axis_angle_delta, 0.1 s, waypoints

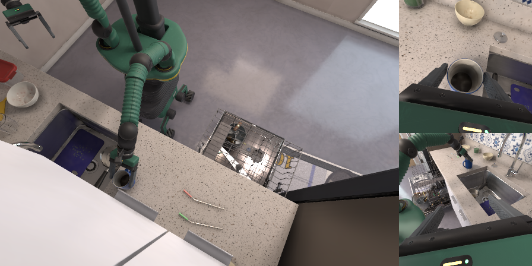R 372 -245 1209, 42 74 -52, 90 -40 16, 110. L 768 360 1017, 67 1 -74, 2 -100 0, 86. Base. Camera 752 723 2000, -32 -13 -94, -41 91 1

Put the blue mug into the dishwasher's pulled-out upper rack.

right position: -0.1 0.0 0.0
left position: -0.1 0.0 0.0; rotation: 0.39 -0.92 0.07 0.1; gripper: 6.8
base: 0.1 0.1 -0.1
